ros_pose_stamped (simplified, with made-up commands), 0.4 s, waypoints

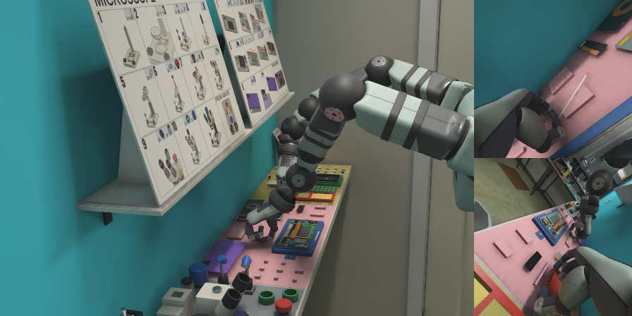R 545 -173 31, 3 1 -100, -1 100 1, 22, tips 13 15 91, 14 63 92, 5 36 62, -8 34 55. L 564 71 3, 3 0 -100, -99 -16 -3, 0, tips 15 -32 91, 16 -43 91, 5 -37 56, -9 -35 50. Base. Camera 210 1266 591, 31 -91 -28, -95 -31 -5
right_pose: {position: {x: 0.5450, y: -0.1732, z: 0.0305}, orientation: {x: -0.007, y: 1.000, z: 0.004, w: 0.016}}
right_gripper: {position: 0.0216}
right_thumb: {thumb_x: 0.0134, thumb_y: 0.0154, thumb_z: 0.0910}
right_index: {index_x: 0.0136, index_y: 0.0630, index_z: 0.0917}
right_middle: {middle_x: 0.0055, middle_y: 0.0362, middle_z: 0.0621}
right_ring: {ring_x: -0.0081, ring_y: 0.0343, ring_z: 0.0549}
left_pose: {position: {x: 0.5643, y: 0.0707, z: 0.0026}, orientation: {x: -0.762, y: 0.647, z: -0.010, w: 0.010}}
left_gripper: {position: 0.0000}
left_thumb: {thumb_x: 0.0150, thumb_y: -0.0322, thumb_z: 0.0908}
left_index: {index_x: 0.0161, index_y: -0.0433, index_z: 0.0913}
left_middle: {middle_x: 0.0054, middle_y: -0.0367, middle_z: 0.0560}
left_ring: {ring_x: -0.0089, ring_y: -0.0346, ring_z: 0.0497}
base: {forward: 0.0000, left: 0.0000, turn_left: 0.000}

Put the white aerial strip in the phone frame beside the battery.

right_pose: {position: {x: 0.5447, y: -0.1730, z: 0.0307}, orientation: {x: -0.007, y: 1.000, z: 0.004, w: 0.016}}
right_gripper: {position: 0.0215}
right_thumb: {thumb_x: 0.0138, thumb_y: 0.0159, thumb_z: 0.0913}
right_index: {index_x: 0.0136, index_y: 0.0625, index_z: 0.0916}
right_middle: {middle_x: 0.0054, middle_y: 0.0362, middle_z: 0.0618}
right_ring: {ring_x: -0.0081, ring_y: 0.0343, ring_z: 0.0545}
left_pose: {position: {x: 0.5641, y: 0.0708, z: 0.0139}, orientation: {x: -0.762, y: 0.647, z: -0.010, w: 0.010}}
left_thumb: {thumb_x: 0.0149, thumb_y: -0.0360, thumb_z: 0.0890}
left_index: {index_x: 0.0167, index_y: -0.0403, index_z: 0.0895}
left_middle: {middle_x: 0.0054, middle_y: -0.0367, middle_z: 0.0558}
left_ring: {ring_x: -0.0089, ring_y: -0.0347, ring_z: 0.0497}
base: {forward: 0.0000, left: -0.0002, turn_left: 0.000}
